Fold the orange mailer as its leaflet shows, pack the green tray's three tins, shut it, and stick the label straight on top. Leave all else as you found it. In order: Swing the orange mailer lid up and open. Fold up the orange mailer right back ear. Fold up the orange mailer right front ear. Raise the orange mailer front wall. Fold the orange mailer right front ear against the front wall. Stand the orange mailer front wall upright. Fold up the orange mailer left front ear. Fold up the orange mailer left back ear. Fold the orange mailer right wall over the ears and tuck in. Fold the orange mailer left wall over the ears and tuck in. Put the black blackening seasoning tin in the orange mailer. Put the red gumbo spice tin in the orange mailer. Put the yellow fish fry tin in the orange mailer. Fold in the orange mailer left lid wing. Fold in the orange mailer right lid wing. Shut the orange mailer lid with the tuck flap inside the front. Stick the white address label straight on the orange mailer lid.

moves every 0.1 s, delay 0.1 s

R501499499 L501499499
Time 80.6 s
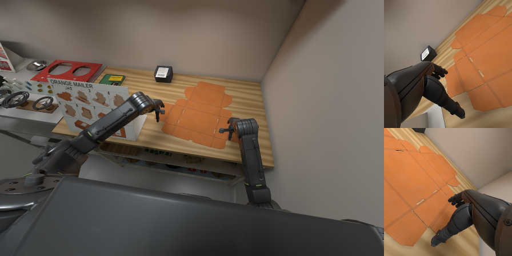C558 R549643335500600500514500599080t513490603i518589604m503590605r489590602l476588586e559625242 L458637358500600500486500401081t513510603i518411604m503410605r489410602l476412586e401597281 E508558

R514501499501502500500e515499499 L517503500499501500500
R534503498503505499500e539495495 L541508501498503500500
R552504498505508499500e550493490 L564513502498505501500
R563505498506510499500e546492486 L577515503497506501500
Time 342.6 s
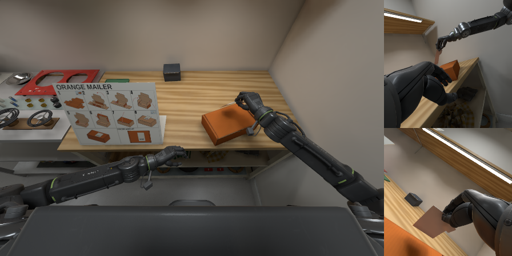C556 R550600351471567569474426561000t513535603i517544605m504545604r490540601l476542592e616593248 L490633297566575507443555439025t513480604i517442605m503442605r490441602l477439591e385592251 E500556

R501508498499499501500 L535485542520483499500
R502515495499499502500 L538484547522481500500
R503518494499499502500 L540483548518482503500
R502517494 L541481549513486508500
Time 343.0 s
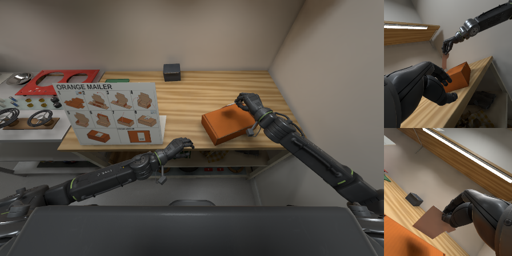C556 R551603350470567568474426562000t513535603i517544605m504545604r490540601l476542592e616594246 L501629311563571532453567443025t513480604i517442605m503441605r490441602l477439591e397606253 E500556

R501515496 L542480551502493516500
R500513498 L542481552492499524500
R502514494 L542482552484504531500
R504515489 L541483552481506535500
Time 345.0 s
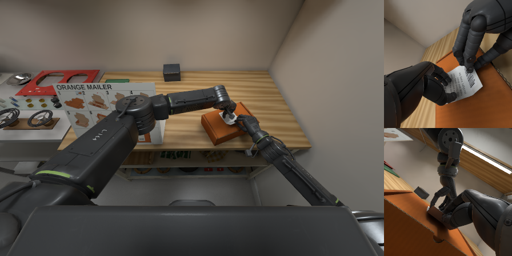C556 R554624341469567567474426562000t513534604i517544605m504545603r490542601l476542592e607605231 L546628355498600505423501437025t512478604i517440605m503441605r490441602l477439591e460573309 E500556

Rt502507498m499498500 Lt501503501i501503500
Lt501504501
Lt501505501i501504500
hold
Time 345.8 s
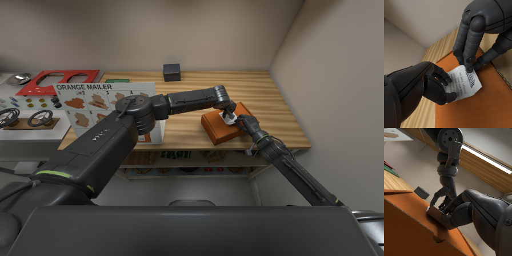C556 R554624341469567567474426562000t513534604i517543605m503544604r490542602l476542592e607605231 L545628355498600504423501437024t512478604i518441605m503441605r490441602l477439591e460573309 E500556

hold
Rr501497499 Lt501508502i500503500
Rt500509497
R499498500t500505499i500497499m500499500r500498499
R498497502t500501500i500499500m501500500r499500500 Lt501509501
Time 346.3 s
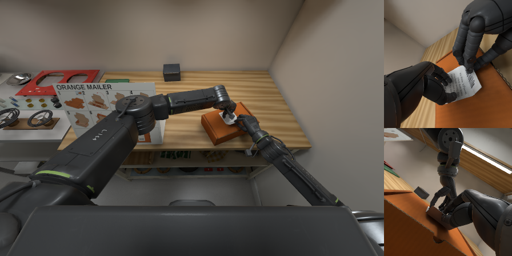C556 R554624341469567567474426562000t513534604i518543605m503544604r490542602l476541592e607604231 L545628355497600504423501437023t512478604i518442605m503441605r490441602l477439591e460572309 E500556

R498496502t500499500i500501500m500501500r500501500l500501500
R499496499t500499500i500502500m500502500r500502500l500502500 Lt502510501
R501497495t500498499i500503500m499503500r500503500l500503500 Lt502510501i500501500
R502497492t500498499i500504500m500503500r500503500l500504500
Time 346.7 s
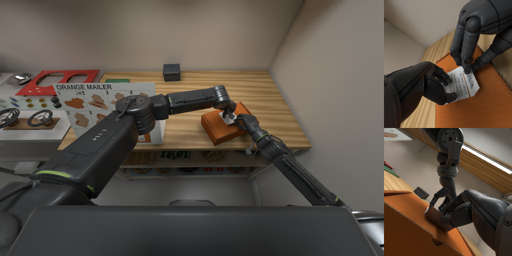C556 R554623341469567567474426562002t513530605i518544605m503545604r489543602l476542592e608604231 L545628355498600504422501437023t512479604i518443605m503441605r490441602l477439591e460573309 E500556

R503498491t500494499i500510500m500508500r500508500l500510500 Lt502510501i500500501
R504498490t499493499i500510500m500509501r500509500l500513500 Lt501509502i500499501
R505498488t498494499m500507501r500509500l500509500 Li500497501
R506498484l501507500 Lt499505501
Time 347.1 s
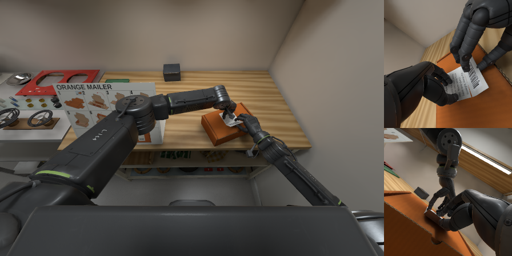C556 R555623339469567568474426562020t514521605i518554605m503554605r489552602l476554592e608604229 L546628355497600504422500437028t515484605i518445605m503441605r490441602l477439591e461572309 E500556

R507497483 Lt498503500i500496500
Rt497500499 Lt496501500
Rt499503500 Lt494499500i500496501
Lt495498499
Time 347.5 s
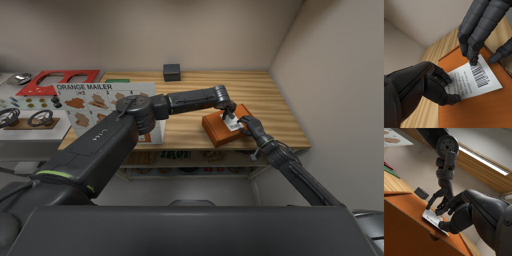C556 R557622335469567568474426562023t512520604i518556605m503556605r489556602l477558592e609602225 L545628355497600504423500437031t516486605i518443605m503441605r490441602l477439591e461573309 E500556

Lt497488498i500503500m500502500
Lt498480495i500506498m500504499
Lt500476494i499509498m500505499
Lt500486496i499506498m500503499
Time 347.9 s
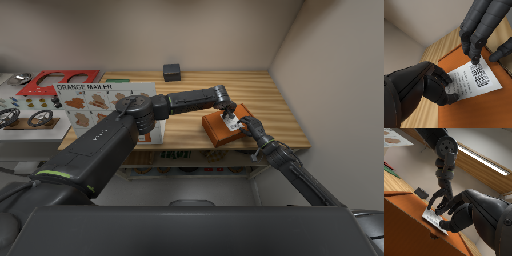C556 R557622335469567567474426562021t512522604i518556605m503556605r489556602l477558592e609602225 L546628355498600504422501437016t514473603i518444604m503444604r490441602l477439591e460573309 E500556

Lt499511503i500496501m500496501
R498500499 Li500494502
Lt499513503i500493502
Lt499510502i500493502m500496501
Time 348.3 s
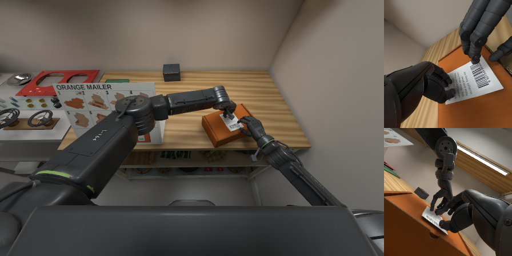C556 R557622335469567568474426562021t512522604i518556605m503556605r489556602l477558592e609602225 L545628355498600505422501437016t513473603i518444604m503443605r490441602l477439591e460573309 E500556

Lt499509502m500497501
Lt499510502i500493502m500497501
Lt499510502m500497501
R500500500 Lt499511501i500492502
R506504492 Lt499511501i500491502
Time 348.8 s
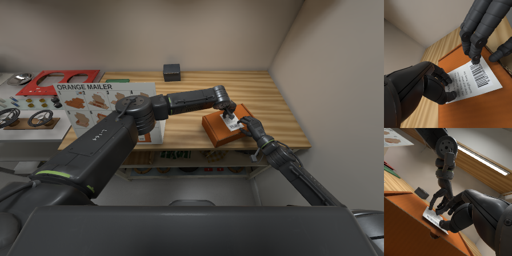C556 R557623335469567568474426562021t512522604i518556605m503556605r489556602l477558592e609602225 L545628355498600504422501437022t513477604i518444605m503441605r490441602l477439591e460573309 E500556

R514509483 Lt499511501m500498501
R518516477499500499500 Li499490502
R518522477497501498500 Lt499507501m500499501
R515527481496502497500 L498507499500500501500t499505501
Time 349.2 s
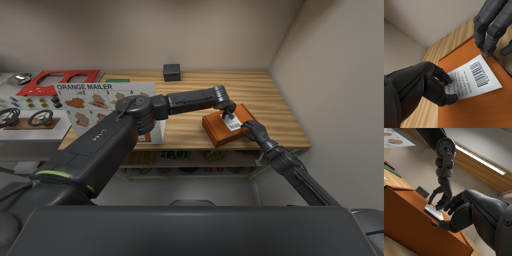C556 R562627329470568567474426563021t512522604i518556605m503556605r489556602l477558592e608601218 L546628355498600504422501437029t512484605i518444605m503440606r490441602l477439591e460573310 E500556

R511529487495503496500 L498507497500501501500i500489501
R506526496 L499506494t500502501
R501520503 L501506491499501501500i500489501m500501500
R498512505 L504506484t500502501
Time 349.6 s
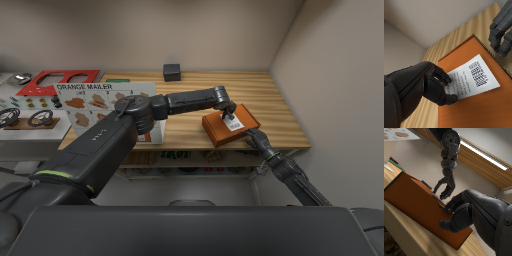C556 R565635326473571565473430566021t512522604i518556605m503556605r489556602l477558592e606602215 L546628354497600505422501438030t511482605i517439606m503440606r490441602l477439591e460573309 E500556

R498506503 L507506478t502502500i501493501
L510506473t501498500i501496501
L511507472t501496499i501500500
Rm501500500 L511507472i501503500
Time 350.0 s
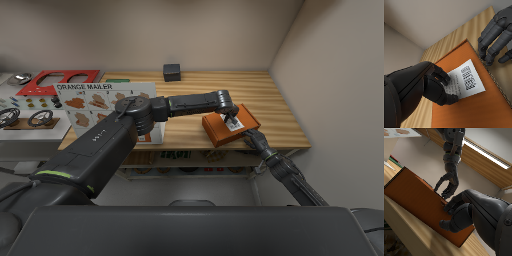C556 R565636327474571565473430566021t512522604i518556605m503556605r489556602l477558592e605603215 L548628347498600505422501438035t511483605i516432606m503441606r490441602l477439591e460574309 E500556

L510506471t502496499i503506500e504512495
Rm501502501 L509506473t503496499i503508499e504513495
L508506475i503509499
L506506480i502509499
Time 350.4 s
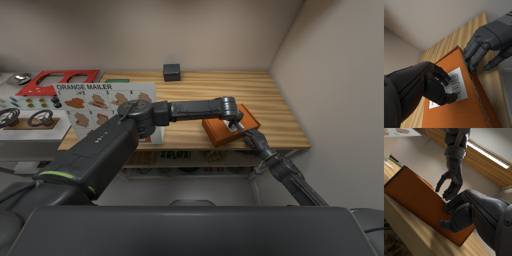C556 R565637327474571565473430566020t512522604i518556605m504554605r489556602l477558592e605603215 L552629339498600505422501438028t513479604i517437605m503441606r490441602l477439591e460577308 E500556

Rm500503501 L504504485t500501500i501508499
L505499493i501506500
Rm500504501 L506493501t499502501
L504490516
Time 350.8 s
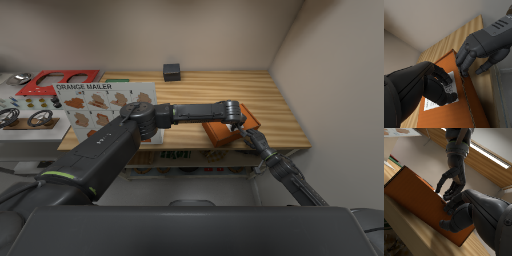C556 R565637326474572565473430566021t512522604i518556605m504555605r489556602l477558592e605603215 L553628336497600504422500438025t513480604i519444605m503441606r490441602l477439591e462577307 E500556

Rm499503501 L500490530i499499500
L496492540t500499500i499497500
L493495545
L491499545
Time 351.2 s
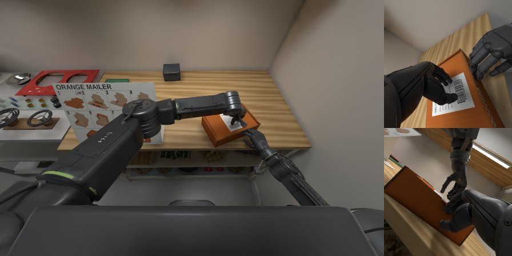C556 R564637326474572565473430566022t512522604i518556605m503557606r489556602l477558592e605603215 L553626347496600503421499438026t512480605i518442605m503441606r490441602l477439591e465574307 E500556

L489504542
Rm500501500 L489509529
L490511513
L494509499
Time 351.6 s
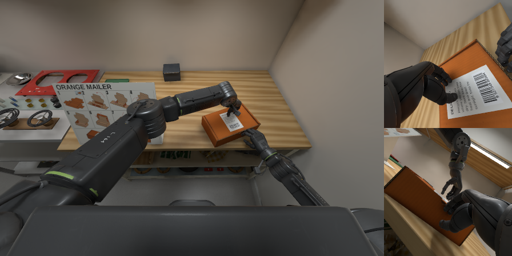C556 R564637326474572565473430566022t512522604i518556605m503557606r489556602l477558592e605603215 L550628358497600503421499438026t513480605i518442605m503441606r490441602l477439591e468574306 E500556

Rm501500500 L498506491501500500500
Rm500499500 L502506483m500501500e497502500
L506506477t501501500
Rm500499499 L509506471t502502500
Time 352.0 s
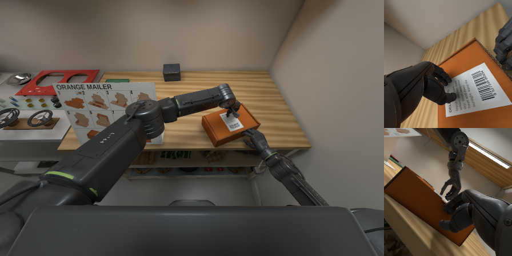C556 R565637326474572565473430566021t512522604i518556605m503557606r489556602l477558592e605603215 L551628355497600505422501438025t511479604i517441605m503441605r490441602l477439591e467575307 E500556

L511506468
L512506467
L512506467
L511505470t502502501
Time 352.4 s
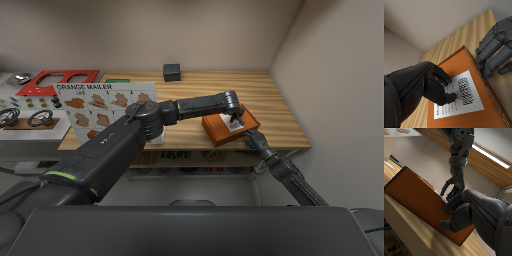C556 R565637327474572565473430566021t512522604i518556605m503556605r489556602l477558592e605603215 L555629346497600505422501438025t512479604i517442605m503442605r490441602l477439591e467576306 E500556

L509505473i501499501
Rm500500501 L507505478
L505504483
L505499491
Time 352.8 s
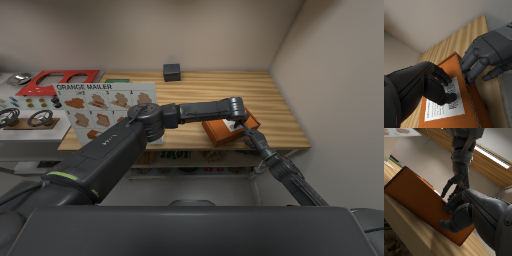C556 R565637327474572565473430566021t512522604i518556605m503556605r489556602l477558592e605603215 L558629339497600505422501438025t511480605i517442605m503442605r490441602l477439591e467577306 E500556

L506491497t503501500
L497476497e496486506
L485462495t500500499e482475513
L481465494t499500500e479476513
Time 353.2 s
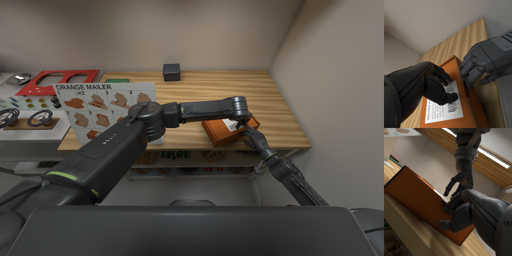C556 R564637326474572565473430566021t512522604i518556605m503556606r489556602l477558592e604603215 L557623338497600504421500438026t514481604i518441606m503441605r490441602l477439591e465574307 E500556

L486477495
hold
Lt499499500
hold
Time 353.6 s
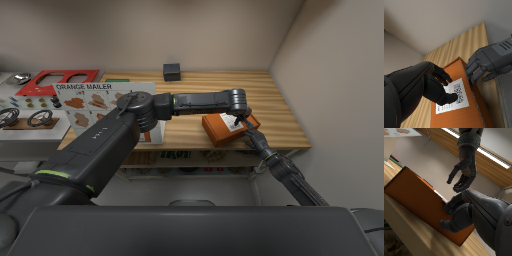C556 R565637326474572565473430566021t512522604i518556605m503556606r489556602l477558592e605603215 L554617337497600504421500438026t513481605i518441606m503441605r490441602l477439591e463570309 E500556

hold
hold
hold
R498499498 L497499498
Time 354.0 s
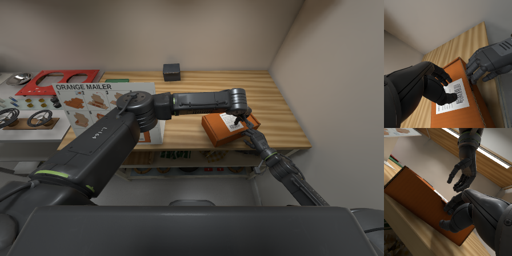C556 R565637326474572565473430566021t512522604i518556605m503556606r489556602l477558592e605603215 L554617337497600504421500438026t512480605i518441606m503441605r490441602l477439591e462569309 E500556

hold
L497499499
hold
R499499499
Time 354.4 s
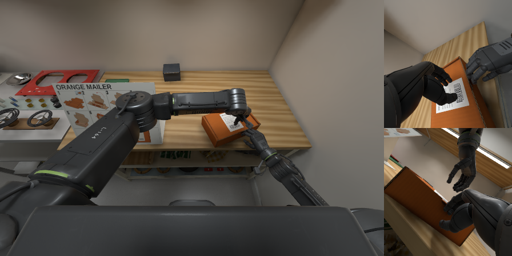C556 R564637326474572565473430566021t512522604i518556605m503556606r489556602l477558592e605603215 L554617337497600504421500438026t512480605i518441606m503441605r490441602l477439591e462570309 E500556

hold
hold
R509492491t500496500i500504500m500504500r500505500l500504500 L484488492t500503500i499497500m500497500r500497500l500497500
R520485485t500491500i500510500m500510500r500510500l500509500 L468478486t500509500i499491500m500491500r500491500l500492500
R529478487t500486500i500514500m500515500r501513500l500514500 L453471483t500514500i500486500m500486500r500487500l500486500
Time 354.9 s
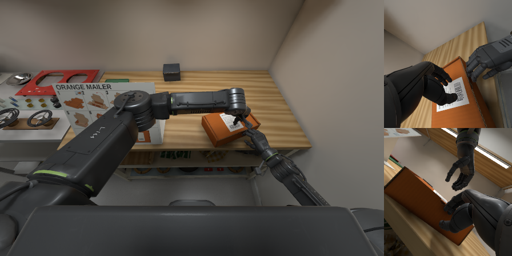C556 R567635324474572565473430567029t512519604i518560605m503560606r489561602l477563592e606600212 L550615335497600504421500438033t512483605i517438606m503438606r490437602l477436592e457569310 E500556

R533474494t500483500i500517500m500517500r501515500l500515499 L446471482t500516500i500484500m500484500r500485500l500487499
R536472503t500486500i500513500m500513500r500513500l500511498 L443472483r500489500e444486502
R537471508l500506498 L445476484l500497499e447486499
R538470510r500504500 L459483488
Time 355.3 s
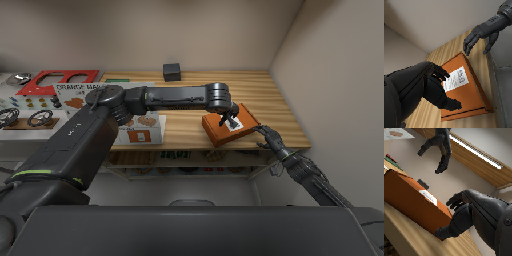C556 R579627324474572564473430566063t512501605i518577606m503577606r489577602l477579590e614591212 L533606330497600505421501438063t512498605i518422606m503423606r490422602l477423591e440565311 E500556

R536471509 L476490493l500499500
R526478507 Ll500499500
Ll500499500
hold
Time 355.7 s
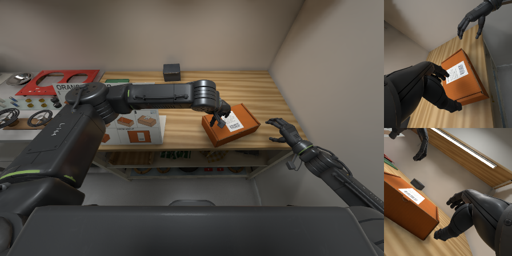C556 R588619327473572564473430566065t512500604i518578605m503578606r490578602l477578591e619583214 L528604328497600504421500438064t512499605i517422606m503422606r490422602l477421590e435564311 E500556

hold
hold
hold
hold
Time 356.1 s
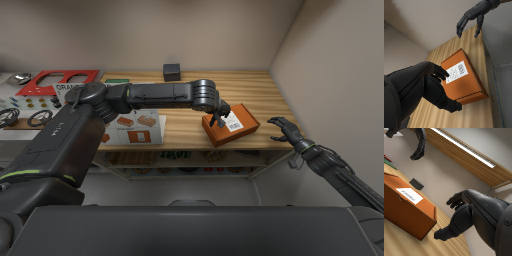C556 R588619327474572565473430566065t512500604i518578605m503578606r490578602l477578591e619583214 L527604328497600504421500438065t512499605i517422606m503422606r490422602l477421590e435564311 E500556

hold
hold
hold
hold
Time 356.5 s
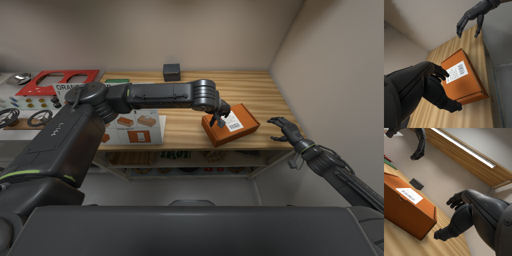C556 R588619327474572565473430566065t512500604i518578605m503578606r490578602l477578591e619583214 L527604328497600504421500438065t512499605i517422606m503422606r490422602l477421590e434564311 E500556

hold
hold
hold
hold
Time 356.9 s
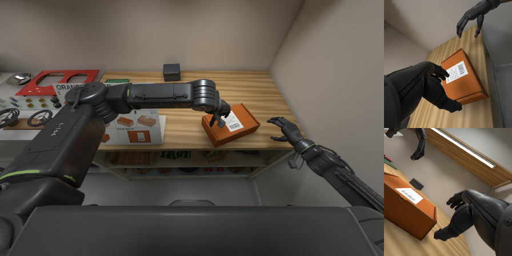C556 R588619327474572565473430566065t512500604i518578605m503578606r490578602l477578591e619583214 L527604328497600504421500438065t512499605i517422606m503422606r490422602l477421590e435564311 E500556

done
